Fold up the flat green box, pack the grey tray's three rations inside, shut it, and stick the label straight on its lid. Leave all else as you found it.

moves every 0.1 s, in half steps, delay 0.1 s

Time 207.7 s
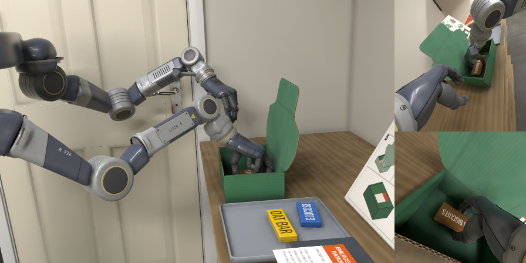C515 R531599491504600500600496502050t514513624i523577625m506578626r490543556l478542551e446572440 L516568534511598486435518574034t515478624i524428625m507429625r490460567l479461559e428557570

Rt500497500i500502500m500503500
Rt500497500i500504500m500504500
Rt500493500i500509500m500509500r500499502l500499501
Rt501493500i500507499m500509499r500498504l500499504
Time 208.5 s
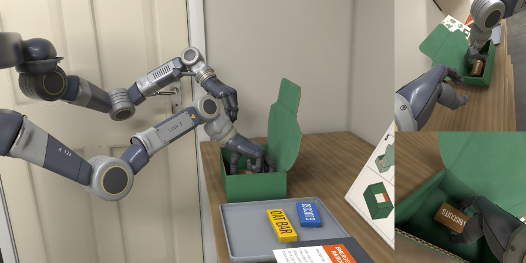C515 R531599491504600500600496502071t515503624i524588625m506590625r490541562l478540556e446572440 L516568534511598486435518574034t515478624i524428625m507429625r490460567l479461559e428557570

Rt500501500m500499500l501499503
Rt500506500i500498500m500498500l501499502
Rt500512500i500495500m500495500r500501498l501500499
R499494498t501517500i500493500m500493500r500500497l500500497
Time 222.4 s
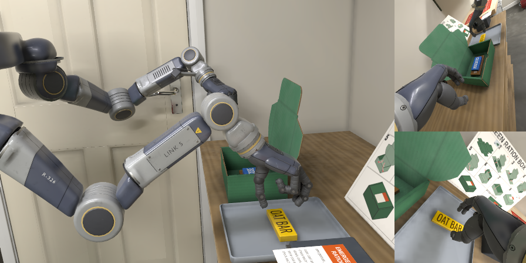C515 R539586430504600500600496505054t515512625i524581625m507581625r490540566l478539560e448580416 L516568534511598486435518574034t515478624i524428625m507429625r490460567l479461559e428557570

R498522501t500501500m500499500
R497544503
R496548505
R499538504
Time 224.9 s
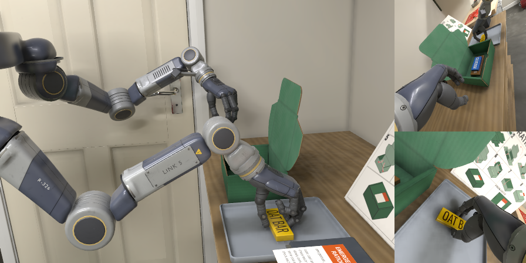C515 R539598431503600500600497504033t515517625i524564626m507565626r490540566l478539559e443584416 L516568534511598486435518574034t515478624i524428625m507429625r490460567l479461559e428557570

Rm500494498l501501497
Ri499491498r500500497
Rr500500497l500500498
Rr500500497l500500498
hold
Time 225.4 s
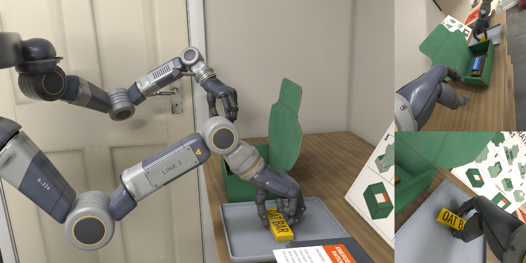C515 R539598431503600500600497504031t515518625i524563626m507564625r490540561l479540555e443584416 L516568534511598486435518574034t515478624i524428625m507429625r490460567l479461559e428557570

Ri499492497r500500497l500501498
R497490497
R497464497r500501498l500501498
R490434497
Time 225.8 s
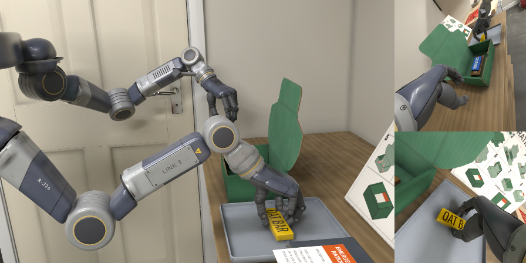C515 R538595431503600500600497504031t515518625i524563626m507564625r491541558l479541553e444583416 L517568534511598486435518574034t515478624i524428625m507429625r490460567l479461559e428557570

R477418500
R470420511r499501499l500501498
R472432526
R482454549500502500500
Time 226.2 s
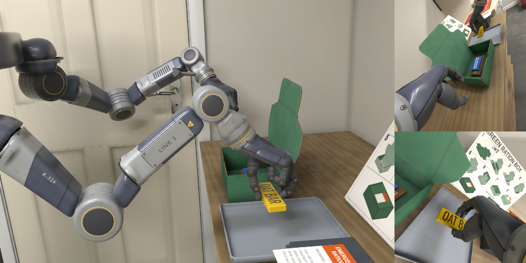C515 R534581433504600500600496505031t515518625i524563626m507564626r490542557l478542551e447580417 L516568534511598486435518574034t515478624i524428625m507429625r490460567l479461559e428557570

R492478575t502518497r500501499
R498494591
R500498598
R500500598
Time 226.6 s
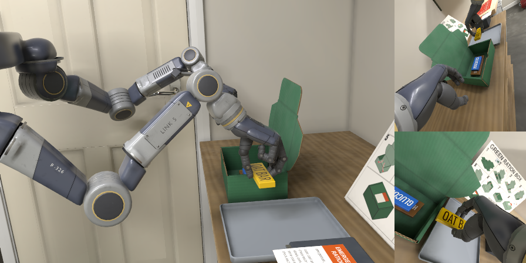C515 R532576450504600500600496504030t515519625i524563626m507564626r490542556l478542550e449576423 L516568534511598486435518574034t515478624i524428625m507429625r490460567l479461559e428557570

R500500598500502500500
R500500598
R500500599
R498500599
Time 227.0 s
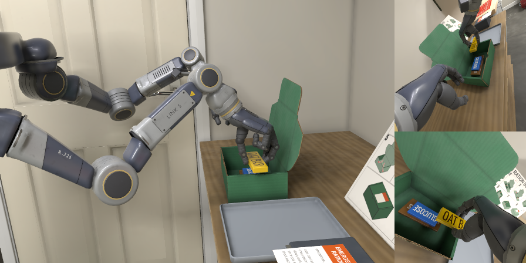C515 R533577475503600499600497503030t515519625i524563626m507565626r490543556l478542550e451569436 L516568534511598486435518574034t515478624i524428625m507429625r490460567l479461559e428557570

R498500597
R498500574
R499498533502502499500
R499498504
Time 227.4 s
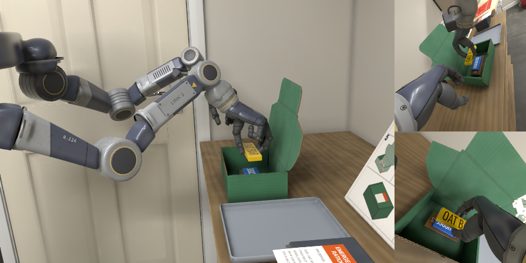C515 R532577491503600499600497502030t515519625i524563626m507565626r490543556l478542550e451562443 L516568534511598486435518574034t515478624i524428625m507429625r490460567l479461559e428557570

Rt503517496i498490497r500501500
hold
hold
R497528497
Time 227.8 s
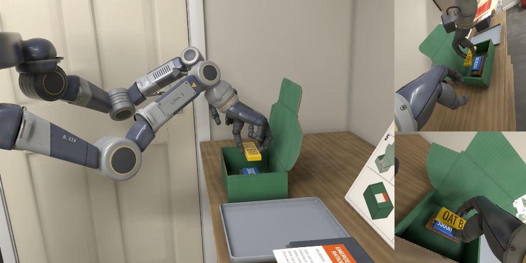C515 R533577491504600500600496502030t516519624i524563626m507564626r490543556l478542550e451562444 L516568534511598486435518574034t515478624i524428625m507429625r490460567l479461559e428557570

R497556497
R499558498
R499542498500500500500
R497528497
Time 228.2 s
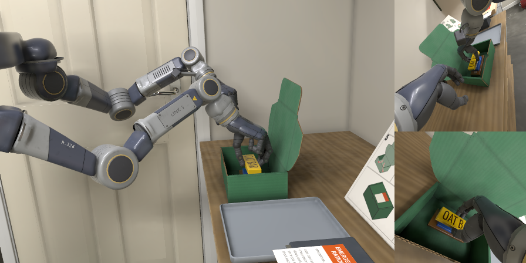C515 R533588491504600500600496502030t516519624i524563626m507564626r490543556l478542550e449567442 L516568534511598486435518574034t515478624i524428625m507429625r490460567l479461559e428557570

R497518497
R499508498
hold
hold
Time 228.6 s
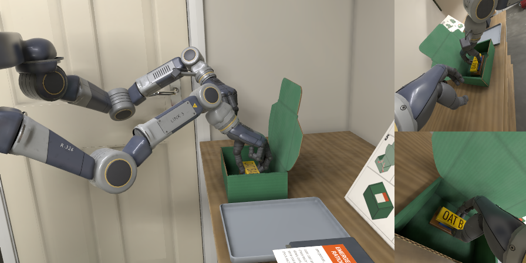C515 R533591491504600500600496502030t516519624i524563626m507564626r490543556l478542550e448568442 L516568534511598486435518574034t515478624i524428625m507429625r490460567l479461559e428557570

hold
R496498499t501509499i499495499m500497499
Rt501500500i500499500m500499500
Rt500498500i500501500m500502500
Rt500498500i500503500m500503500
Rt500497500i500504500m500504500
Rt499494500i500511500m500511500r500499502l500499501
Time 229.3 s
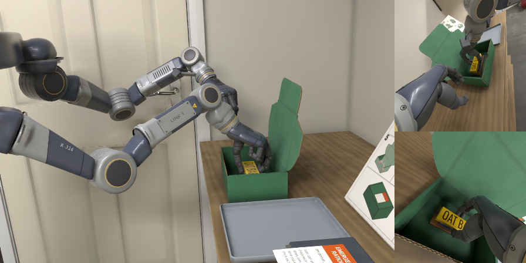C515 R533591491504600500600496502035t516516625i524566626m507566626r490543556l478542550e448568442 L516568534511598486435518574034t515478624i524428625m507429625r490460567l479461559e428557570

Rt499495500i500511500m500511500r500500504l501498505
Rt499500500r500499504l500498504
Rt499504500r500497504l500500504
R499498498r500497504l500499504
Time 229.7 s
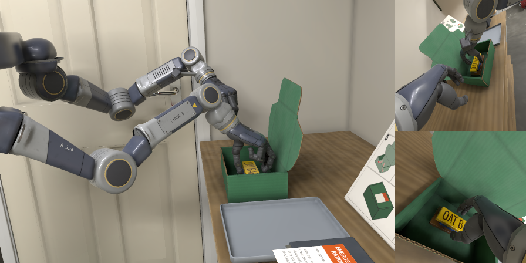C515 R533591491504600500600496502051t515511625i524577626m507578626r490543560l478540554e448568442 L516568534511598486435518574034t515478624i524428625m507429625r490460567l479461559e428557570

Rr500499505l501499504
Rt500501500
Rr500500502
Rr500500501l500500501
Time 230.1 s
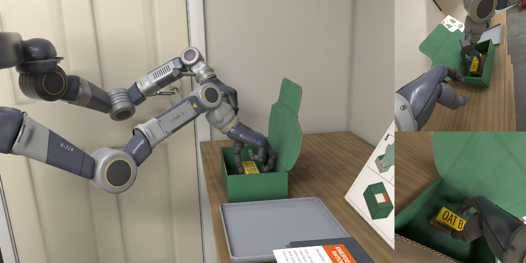C515 R533591491504600500600496502048t515515625i524578626m507579626r490540565l479539559e448568442 L516568534511598486435518574034t515478624i524428625m507429625r490460567l479461559e428557570

R499496498
R499492498
R499484498
R496472499
R496454499
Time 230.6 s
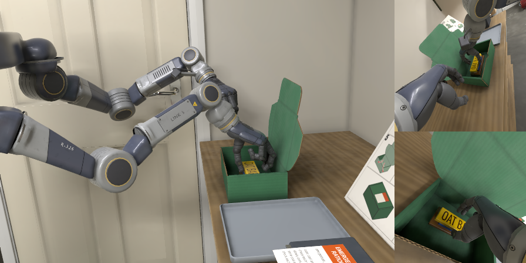C515 R533589491504600500600496502048t515515625i524578626m507579626r490540566l479539560e449567442 L516568534511598486435518574034t515478624i524428625m507429625r490460567l479461559e428557570

R499432498
R499438498
R497468497
hold
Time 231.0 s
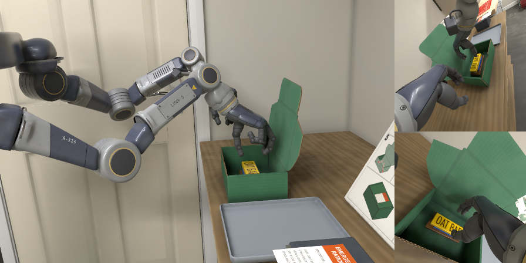C515 R533578491504600500600496502048t515515625i524578626m507579626r490540566l479539560e451563444 L516568534511598486435518574034t515478624i524428625m507429625r490460567l479461559e428557570

hold
hold
R486498490501500498500t500505500i500493500m499494500 L518476488490490506500t500495500i500504500m500504500
R476498483499500496500 L536456481481480509500e534470491
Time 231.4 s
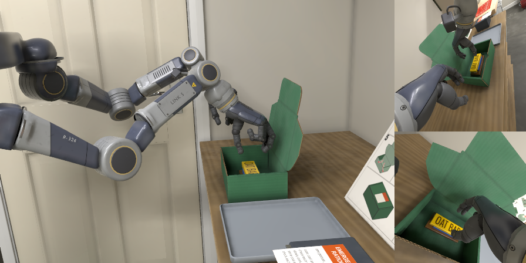C515 R532577490504600500600496502046t515516625i524576626m507577626r490540566l479539560e450564443 L518566533510598484433519572032t515477624i524429625m507430625r490460567l479461559e429556570

R473500478500500494500t500505499i500493499m500494499 L544448477477476510500i500504500e537468487
R471500478500500494500t500505499i500497499m500496499 L544448477477476510500t500494499m500503500r500500499e535470485
R470500479t500501500m500499500 L543448479475476510500t499500500m500501500
R470498479501500496500t500503500i500497500m500498500r500500499l500500499 L543450479477476510500t500501500
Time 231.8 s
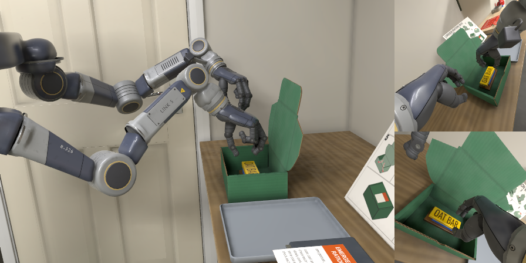C515 R527577486508600500600492502033t515522624i524570625m506571625r490540566l479539560e448570441 L527557529507595470421524557023t515471624i524433625m507434625r490460566l479461559e435550568

R472498480502500494500t500501500i500500501m500499500r499500500l501500500 L545450479477476510500
R472500480499500496500t500503500i500499500m500498500 L543450479476476512500
R470500479499500496500t500501500i500501500m500499500r500500501 L541450478477476510500
R470500479499500496500 L542450476477476510500
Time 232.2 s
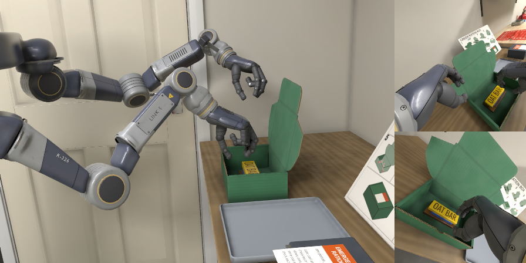C515 R521577482512599500599488502030t515524624i524568625m506569625r490540566l479539559e444576438 L537546524506588453410525537025t515473624i524433625m507433625r490460566l479461559e442544563

R472498480499500496500m500501500 L542450476475476510500
R472498480499500496500i500501500 L541450478477476510500
R474500481499500496500 L543452479477476510500
R476502483501500496500 L542452476477478510500e522464473
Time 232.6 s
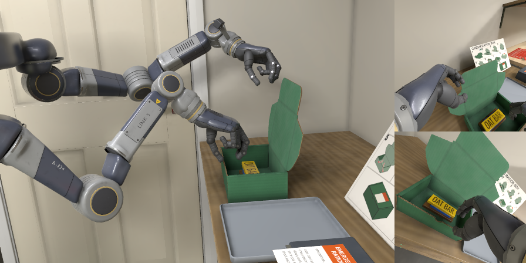C515 R515577478516599500599484502031t515524624i524569625m506570625r490540566l479539560e440581435 L547535519509579439404522515025t515473624i524433625m507433625r490460566l479461559e448538558

R483506487 L534464474479480509500
R490512491501500498500 L529480471484484506500
R495516496 L520506464491490504500
R496516499 L511524461
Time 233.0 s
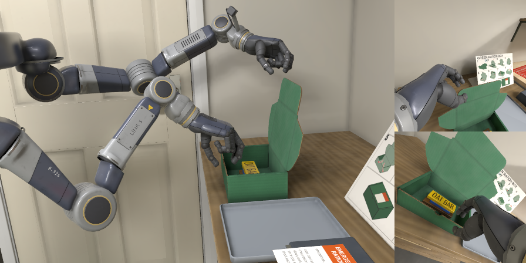C515 R512579476518598501598482502031t515524624i524570625m506570625r490540566l479539560e437584432 L555528513513570429402518499025t515473624i524433625m507433625r490460566l479461559e453533553

L501522473
L499506489
hold
R499498498
hold
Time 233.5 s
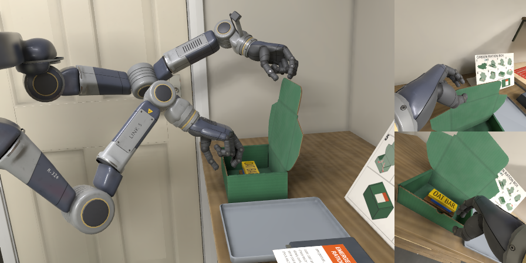C515 R512581476517598500598483502031t515524624i524570625m506570625r490540566l479539560e436586431 L557532509514569429402517498025t515473624i524433625m507433625r490460566l479461559e453535551

hold
R496522499 L500514484t500496500i500504500m500504500
R492540498 L502528469
R486536498 L502526469t500496500i500504500m500505500
R484520498 L501514480t500496500i500504500m500505500
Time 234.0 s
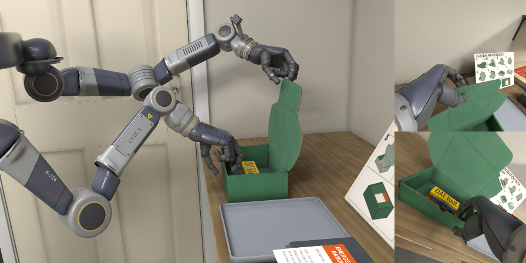C515 R512586476517598500598483502031t515524624i524570625m506570625r490540566l479539560e434588430 L557535506514569429402517498019t515470624i524436625m507436625r490460566l479461559e454537550

R488508499 L499504489i500504500m500505500
R494502498 Lt500496500i500505500m500505500
Lt500496500i500505500m500505500r500500501
Lt500496500i500505500m500505500
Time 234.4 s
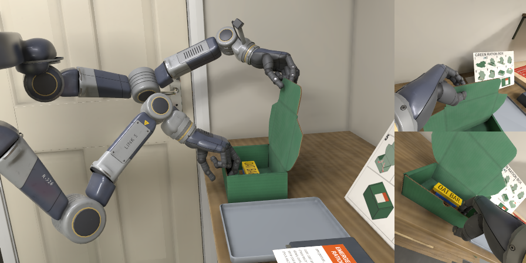C515 R510589476518598500598482502031t515524624i524570625m506570625r490540566l479539560e431589429 L558537504514569429402517498009t515466624i524441625m507443625r490460565l479461559e454539549

Lt500496500i499500500m500505500
Lt500496500i500499500m500504500
Lt500495499i499505499m499502499
Lt501483493i498511496m499508495r500500498l500499498
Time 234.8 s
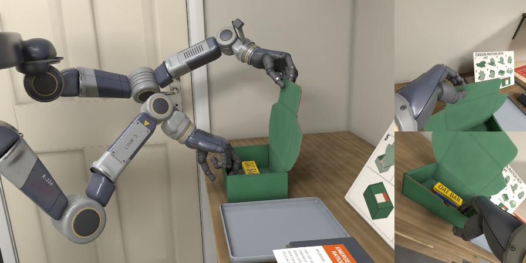C515 R510589476517598500598483502031t515524624i524570625m506570625r490540566l479539560e431589429 L558537504514570429402517498002t516462625i524442626m507448626r490460566l479461559e454539549

Lt503473486i497516493m499513491r500500497l500500497
Lt503473486r500500497l501500497
Lt502480491i498511496m501509495r500500497l501500498
L496498499t501480491r500500497l501499498
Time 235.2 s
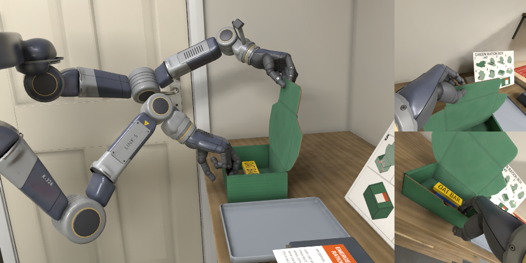C515 R510589476517598500598483502031t515524624i524570625m506570625r490540566l479539560e431589429 L558537504513570429401517498000t516460623i524445625m502450623r490460563l479461557e454539549

L480498499500500494500t501477490i496513495m503510495r500500497l500500498
L459496499501500488500t500480491i497512495m500508495r500500497l500500498e471532538
L447498498501500488500l500500498
L445498497499500487500t499479490m497509495r500499497l500499498
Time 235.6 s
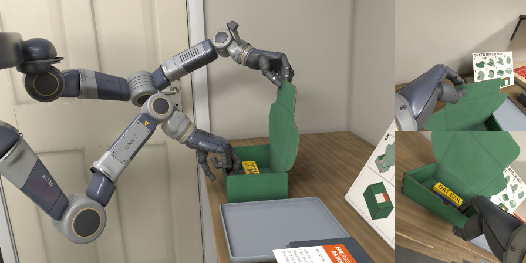C515 R510589476517598500598483502031t515524624i524570625m506570625r490540566l479539560e431589429 L554537504517569430402522498000t517460623i523446625m508449624r490460560l479460554e451542553

L449500497500500485500t500476488i497513494m499511494
L455502498501500482500t501473487i496514494m500513493l500499499
L466506497501502475500t501474487r499499499l500499499
L474510497500502469500t501473487
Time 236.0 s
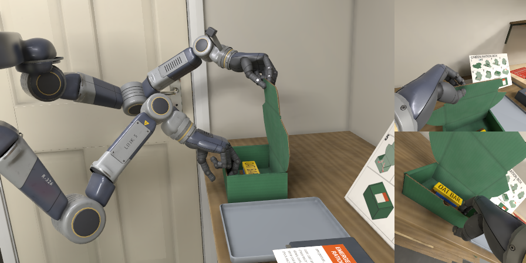C515 R510589476517598500598483502031t515524624i524570625m506570625r490540566l479539560e431589429 L544537503525567430406533498000t516459623i524446625m504449624r490459557l479459552e442552560

L480514497499500465500t501472486i497515493m499514492r499499499l500499499
L486518496500500463500r500498499e466562489
L490524497501500465500t500473486i497516492m498513492
L493530496501500465500
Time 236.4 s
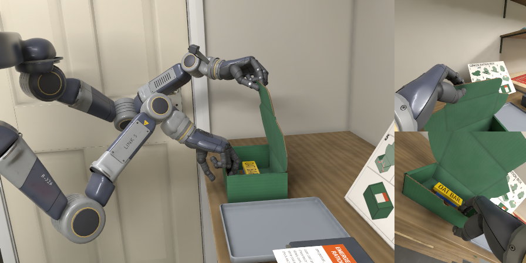C515 R510588476518598500598482502031t515524624i524570625m506570625r490540566l479539560e431589429 L539538504542558430418557498000t518458623i524445626m507449624r490458556l478458551e434566559

L493538494501502465500
R501500498 L496542493503502466500t496475487i493519491m496513493
L498548493503500466500t499475486i493518492m496514492
L500554492503500466500
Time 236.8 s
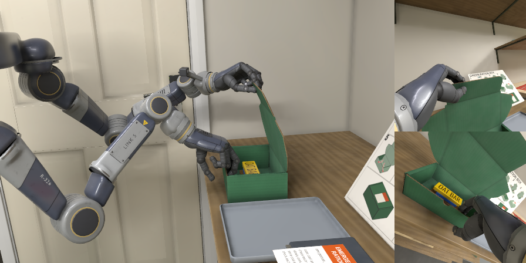C515 R509588476518598500598482502031t515524624i524570626m506570625r490540566l479539560e431589429 L537540504556544430437577498000t521455622i527442626m509447625r490457556l478458551e428578552

Rm500499500 L502558492503500468500
L504560493501500467500
Ri500499500 L506552493501500465500t499478488m499520489
L504546495501500465500t501476487i495517493
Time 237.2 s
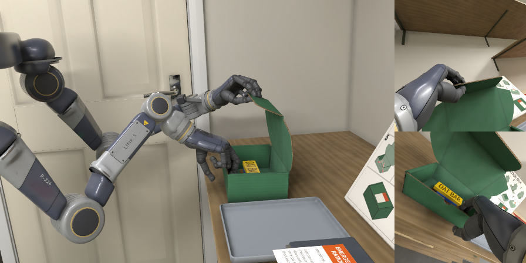C515 R510589476517598500598482502031t515524624i524570626m506570625r490540566l479539560e431589429 L536547504566528430460592499000t519455621i525443626m506442626r490456556l478458550e424589538

L501542496501500465500t502474486i496514494
L505544497501500467500
L516550496501502467500
L524556496500502469500t504473485i496513495
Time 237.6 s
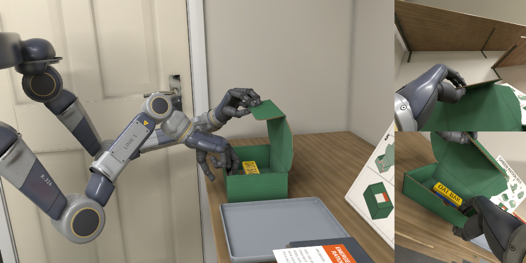C515 R509588476518598500598482502031t515524624i524570626m506569625r490540566l479539560e431589429 L536553503572508431488599500000t517457622i525445625m505441627r490456556l478458550e425591529

L518544496500500484500
L509530496501500498500
Lt507472485i496512495
hold
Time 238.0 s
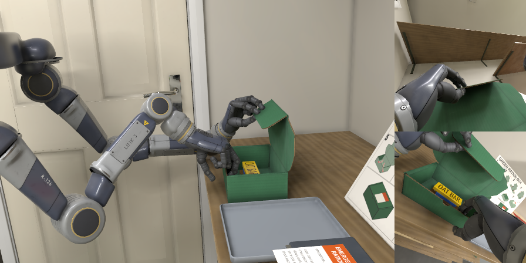C515 R510588476518598500598482502031t515524624i524570626m506569625r490540566l479539560e431589429 L539558503572494431507600499001t516457622i525445625m505437628r490456556l478458550e432587527

Rt500502500i500497500m500497500 L504518495503502511500t506477488i497510496m500522490
Rt500504499i500497499m500498499r500500499 L499508496502502521500t502491496i500504498m500509497
Rt500501500i500498500m500498500 L493492496503504536500t500501500i501500500m498499500e464520519
Rt500504499i499497499m500498499 L487478494502504540500t500502500i501499500m496498500e460518526
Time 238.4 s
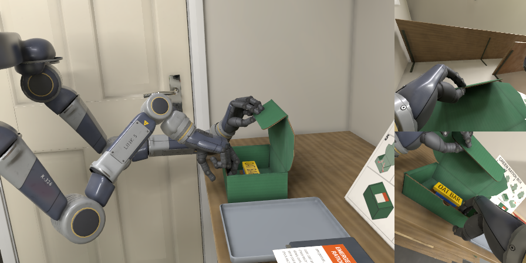C515 R510589476517598500598482502027t515526624i524568625m506568625r490540566l479539560e431589429 L539558503572498431502600499001t516457623i524444626m510437628r490456556l478458550e430588527

Rt501512497i499493498m500494498r500500497l500500498 L485470496502502540500t501503500i500498500m498497500
Rt502519495i499490498m500491497l500500497 L489466495502502540500t501504500i500497500m499497500
Rt501513496i499492498m500493498r500500497 L493466496500500537500t500511501i500490499m500493498r500501502l500501501
Rt499489503i501505501m500505502r500500502l500500502 L499466498501500535500t500511502i500490499m500497498r500503504l501502505
